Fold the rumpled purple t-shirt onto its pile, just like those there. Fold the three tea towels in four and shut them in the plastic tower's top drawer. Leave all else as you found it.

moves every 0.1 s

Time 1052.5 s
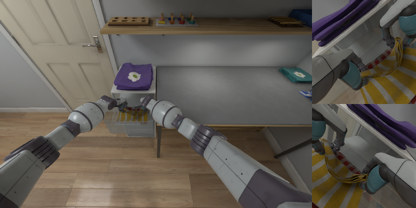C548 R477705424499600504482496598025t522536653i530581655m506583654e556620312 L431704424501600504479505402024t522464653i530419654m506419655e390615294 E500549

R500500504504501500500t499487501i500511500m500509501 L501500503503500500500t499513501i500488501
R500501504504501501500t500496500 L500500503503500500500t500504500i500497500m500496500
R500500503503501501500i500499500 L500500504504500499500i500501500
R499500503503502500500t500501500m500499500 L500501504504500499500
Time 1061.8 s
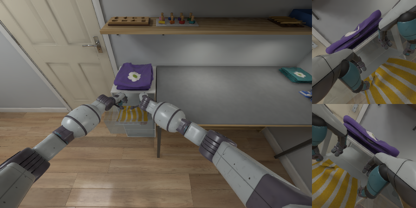C549 R476688423496597524486476596055t521520653i530596655m506594655e566624307 L434687423504598521480522404039t522472653i530413655m506412655e384618283 E500549

R500471481 L498475481
R500474480497500499500 L497476480
R499478479496500499500m500499500e515498500 L498476481498501500500
R499473483m500498500 L498471484
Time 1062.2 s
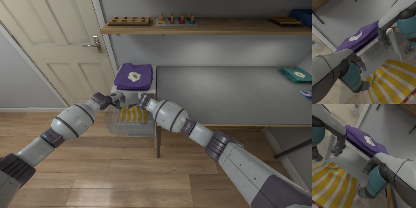C548 R476676415497598520486479597057t521520653i530596655m506598655e573624306 L433676415504598520480520404039t522472653i530413655m506412655e376615277 E500549

R500469486 L498469486
R500470485 L499470486
R500468486 L499468487
R500468486e510494504 L499468488e484486495
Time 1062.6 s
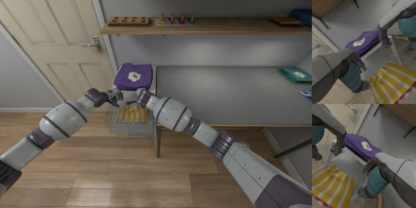C548 R476663409497598520486480597056t521520653i530596655m506597655e577623306 L432663409504598520480520404039t522472653i530413655m506412655e369611273 E500549

R500470488e509493505 L499470489e486486496
R500482493 L499481493e491491497
R500493498 Le497497499
hold
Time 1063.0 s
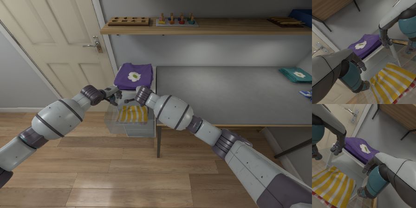C548 R476657406497598520486480597056t521520653i530596655m506597655e579621308 L432656406504598519480520404039t522472653i530413655m506412655e365607272 E500549

hold
hold
hold
hold
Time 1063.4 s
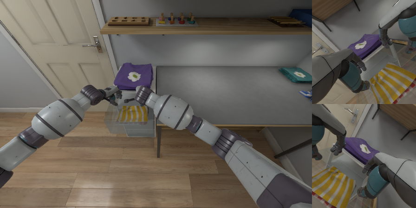C548 R476656406497598520486480597056t521520653i530596655m506597655e579621308 L432656406504598519480520404039t522472653i530413655m506412655e365607272 E500549

R499499500
L500500500
hold
hold
R504496497501499500500 L499510504499498500500t500496500i500504500m500504500
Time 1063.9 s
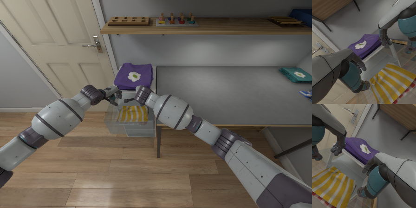C548 R476656406497598520486480597056t521520653i530596655m506597655e579621308 L432656406504598519480520404039t522472653i530413655m506412655e365607272 E500549

R508493494 L499521509498495501500t500495500i500506500m500505500
R510492494502500501500 L500527511497495501500t500495500m500505500
R510491494 L500526511497495501500t500496500i500506500m500505500
R510491494501500500500 L499526511497495501500t500496500i500506500m500505500
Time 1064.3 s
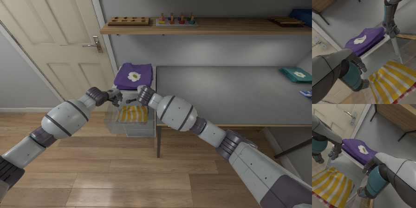C549 R480653404496597522486478596056t521520653i530596655m506597655e584622306 L432666410502599515486515402027t522466653i530419655m506418655e371612275 E500549

R509492493501500500500 L499526510497495501500t500496500i500506500m500505500
R509492493502500500500 L499526511497495501500t500496500i500506500m500505500
R509492494 L499526511497495500500t500496500i500506500m500505500
R506495497 L499527509498495500500t500496500i500505500m500505500e515507509
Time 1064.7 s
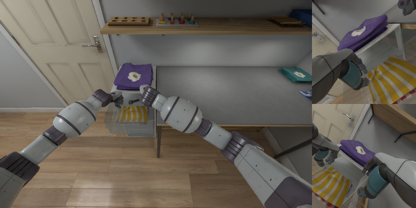C548 R484649401496597524486475596056t521520653i530596655m506597655e589622304 L431678415501599510493510401015t522461653i530427655m506425655e378616280 E500549

R502499499500500500500 L499527508498496501500t499495500m500505500
L499527508499497501500t499495500
L501527508499498500500t500499500m500501500
L500528507499497500500t501496499i500503499m500502499
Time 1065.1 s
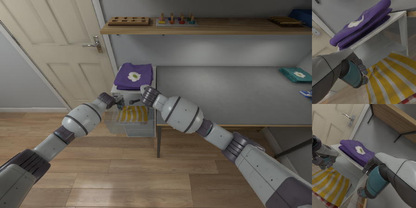C548 R484649401496597524486475596056t521520653i530596655m506597655e589622304 L431690418501600507498507400006t521456653i530430655m506429655e385619283 E500549

L500527507499497501500t500498500i500500499m500501500
L499528507499497501500i500499500m499500500
L500526507499498500500m500499500
L500520505
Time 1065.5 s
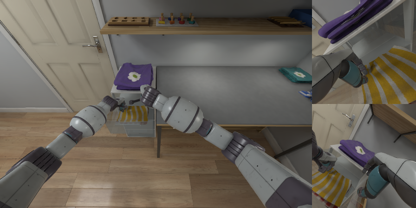C548 R484649401496597524486475596056t521520653i530596655m506597655e589622304 L431701421500600505502505400004t521454653i530430655m505430654e392622286 E500549

L499512503
R500499500 L500508502
L501507502
L500508502501499500500
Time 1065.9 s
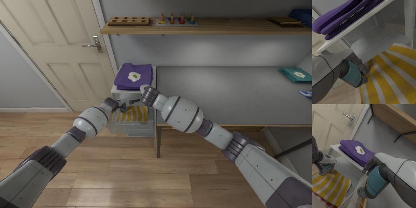C548 R484649401496597524486475596056t521520653i530596655m506597655e589622304 L431706422500600505502505400004t521454653i530429655m506430654e395623288 E500549

L499508502
L500506503502500500500
L500502506503500501500
L500500507503500501500
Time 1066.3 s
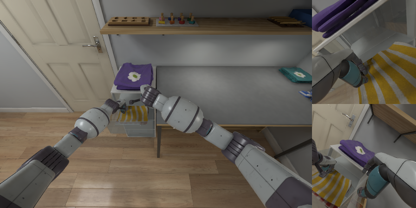C548 R484649401496597524486475596056t521520653i530596655m506597655e589622304 L430708424500600508503508400004t521454653i530430655m506430654e397624288 E500549

L500500507503500500500
L500500506503500500500
L500501506503500500500
L500501507504500500500
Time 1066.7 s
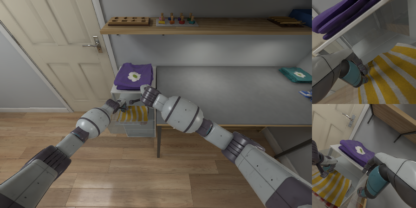C548 R484649401496597524486475596056t521520653i530596655m506597655e589622304 L430708427500599512502512401004t521454653i530430655m506430654e399625289 E500549

L499500507504500500500
L500500506503500500500
L500500506503500500500
L500501507504500500500
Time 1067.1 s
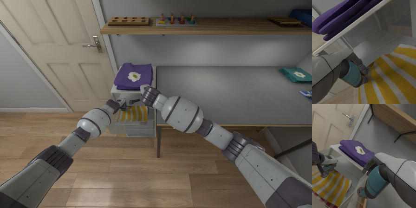C548 R484649401496597524486475596056t521520653i530596655m506597655e589622304 L430708430500599517502517401004t521454653i530430655m506430654e401625289 E500549

L500500506504500500500
L500500506504500500500
L499500506504500501500
L499501506504500501500
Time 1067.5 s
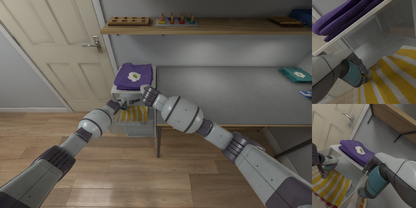C548 R484649401496597524486475596056t521520653i530596655m506597655e589622304 L430708433499598522502522403004t521454653i530430655m506430654e403626289 E500549

L500501506504500500500
hold
hold
hold
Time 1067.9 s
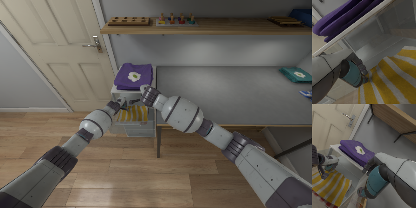C548 R484649401496597524486475596056t521520653i530596655m506597655e589622304 L430708435499597525502525403004t521454653i530430655m506430654e404627289 E500549

L500497500t500501500e496498500
L500493499t500504500i500496500m500496500e494498499
L499491499t500508500i500493500m500492500e494498498
L500492498t500510500i500490500m500490500e495499497
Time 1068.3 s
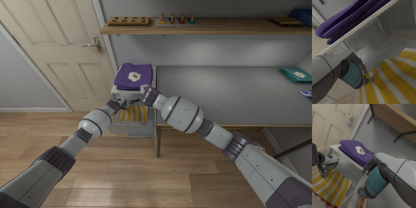C548 R484649401496597524486475596056t521520653i530596655m506597655e589622304 L430706434499597526502526403015t521460653i530425655m506424654e402627289 E500549

L500493498t500511500i500489500m500489500e495499498
L500493498t500511500i500489500m500489500e494499497
L500490496499500500500t500510500i500490500m500490500e491497497
L500488492498501500500t500507500i500493500
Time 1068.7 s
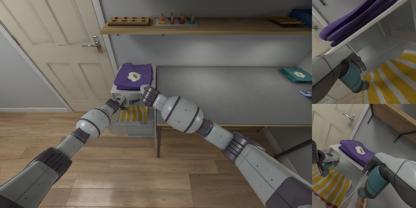C549 R484649401496597524486475596056t521520653i530596655m506597655e589622304 L430702433499597525502525403042t521473653i530411655m506411654e399626287 E500549

L501486491497502500500
L500487491497502500500
L501487491497501500500
L500487491497501500500
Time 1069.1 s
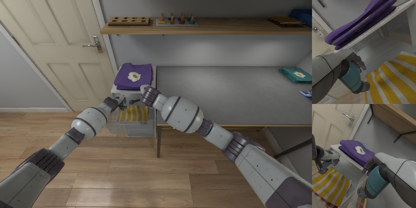C548 R484649401496597524486475596056t521520653i530596655m506597655e589622304 L430696428499598521500521402046t521475653i530409655m506409654e394624285 E500549

L501483489498502500500
L501479487499503499500
L501478485499504499500
L501479485498504500500
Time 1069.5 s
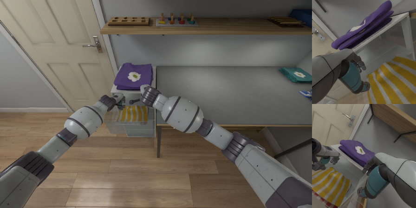C548 R484649401496597524486475596056t521520653i530596655m506597655e589622304 L431688423501598520496520402046t521475653i530409655m506409654e386621282 E500549

L502479486498504500500
L502479486499503500500
L502478486499503499500
L501477485499503499500
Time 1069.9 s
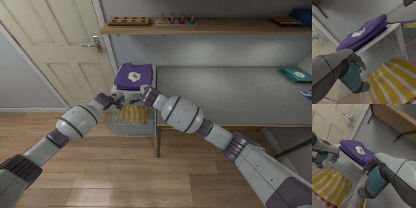C549 R484649401496597524486475596056t521520653i530596655m506597655e589622304 L432679416501598519491519402046t521475653i530409655m506409654e379618278 E500549

L500473485500503499500e479486493
L500470484501503500500
L500467483501503500500
L501467482501503499500
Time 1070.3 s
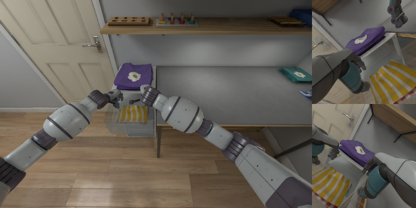C548 R484649401496597524486475596056t521520653i530596655m506597655e589622304 L432665409502598520487520403046t521475653i530409655m506409654e371613273 E500549

L501467483501503499500
L500468483501503499500
L500468482501503499500
L500468483502503500500
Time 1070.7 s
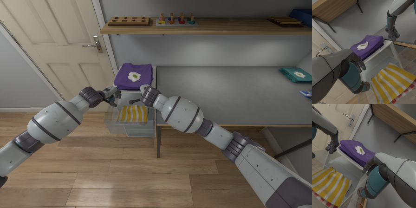C548 R484649401496597524486475596056t521520653i530596655m506597655e589622304 L433651401504597523483523404046t521475653i530409655m506409654e363607268 E500549

L500467483502503500500
L500470484501503499500
L501481490
L501493496
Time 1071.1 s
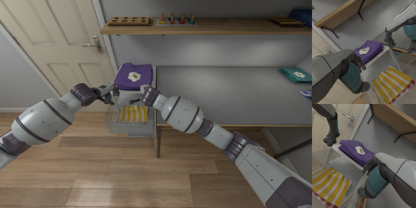C548 R484649401496597524486475596056t521520653i530596655m506597655e589622304 L433641396505597525480525405046t521475653i530409655m506409654e357602265 E500549

L500500500
Le498496502
hold
hold
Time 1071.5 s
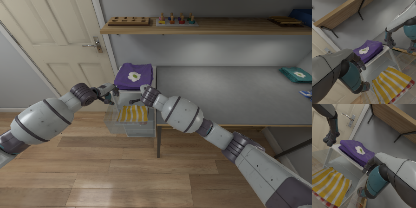C549 R484649401496597524486475596056t521520653i530596655m506597655e589622304 L433641396505597524480525405046t521475653i530409655m506409654e357601265 E500549

hold
B501499499
B502497498
B503494496
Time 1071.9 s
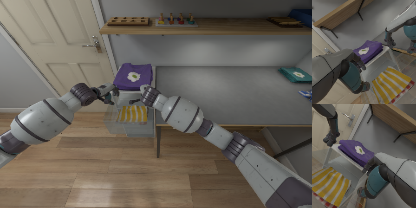C548 R484649401496597524486475596056t521520653i530596655m506597655e589622304 L433641396505597524480525405046t521475653i530409655m506409654e357601265 E500549

B505491494
B507489492
B508486491
B509484490
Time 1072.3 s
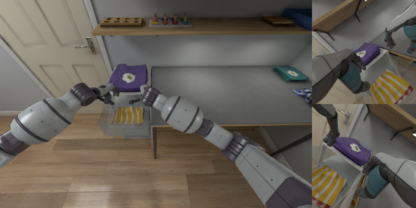C548 R484649401496597524486475596056t521520653i530596655m506597655e588622304 L433641396505597524480525405046t521475653i530409655m506409654e356601264 E500549

B510481488
B512479486
B513477485
B514475484
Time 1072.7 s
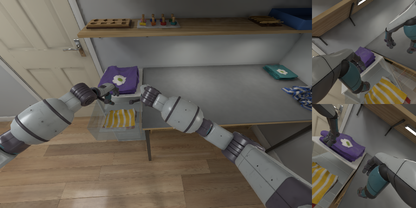C548 R484649401496597524486475596056t521520653i530596655m506597655e587622304 L433641396505597524480525405046t521475653i530409655m506409654e355601263 E500549

B515473482
B516471481
B517469480
B518467479
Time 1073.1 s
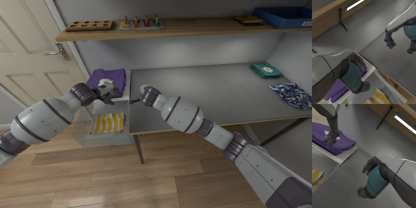C548 R484649401496597524486475596056t521520653i530596655m506597655e587622303 L433641396505597524480525405046t521475653i530409655m506409654e355601263 E500549

B518465477
B519464476
B520463476
R500500500 B521462476
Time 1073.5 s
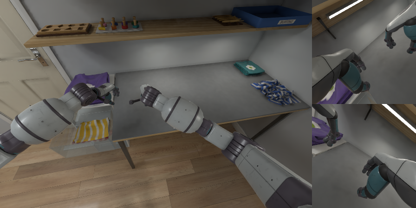C548 R484649401496597524486475596056t521520653i530596655m506597655e586622303 L433641396505597524480525405046t521475653i530409655m506409654e354601263 E500549

B521461475
B522460474
B522459473
B522459473
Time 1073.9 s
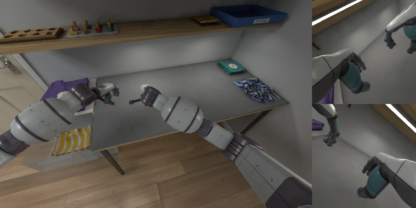C549 R484649401496597524486475596056t521520653i530596655m506597655e586622303 L433641396505597524480525405046t521475653i530409655m506409654e354601262 E500549

B522459473
B523459473
B523458473
B522458473
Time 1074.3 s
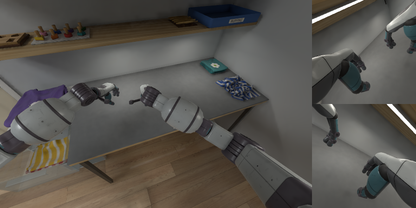C549 R484649401496597524486475596056t521520653i530596655m506597655e586622303 L433641396505597524480525405046t521475653i530409655m506409654e354601262 E500549

B522459473
B522460474
B522460474
B521461475
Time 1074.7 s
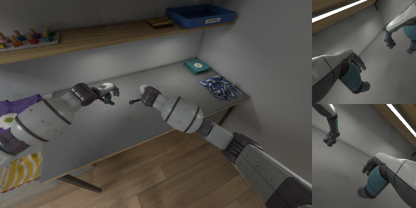C548 R484649401496597524486475596056t521520653i530596655m506597655e586622303 L433641396505597524480525405046t521475653i530409655m506409654e354601262 E500549

B520462475
B520463476
B520464477
B519466478
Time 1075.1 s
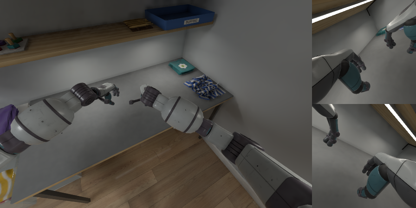C548 R484649401496597524486475596056t521520653i530596655m506597655e586622303 L433641396505597524480525405046t521475653i530409655m506409654e354601263 E500549

B518467479
B517469480
B516471481
B515473482
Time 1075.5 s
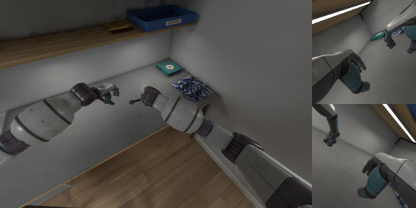C549 R484649401496597524486475596056t521520653i530596655m506597655e587622303 L433641396505597524480525405046t521475653i530409655m506409654e355601263 E500549

B513475483
B512477485
B512479486
B511481488
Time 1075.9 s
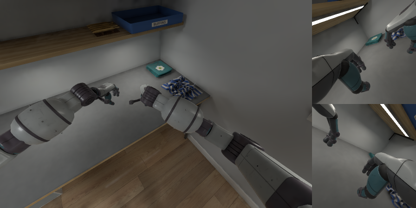C548 R484649401496597524486475596056t521520653i530596655m506597655e588622304 L433641396505597524480525405046t521475653i530409655m506409654e355601264 E500549

B509484489
B507487491
L499500499 B506489493
B505491495
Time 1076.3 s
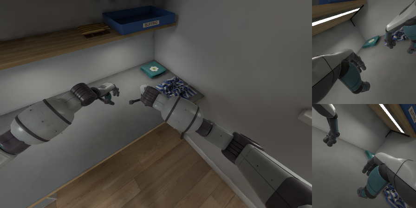C548 R484649401496597524486475596056t521520653i530596655m506597655e588622304 L433641396505597524480525405046t521475653i530409655m506409654e356601264 E500549

B504494496
B502497497
hold
hold
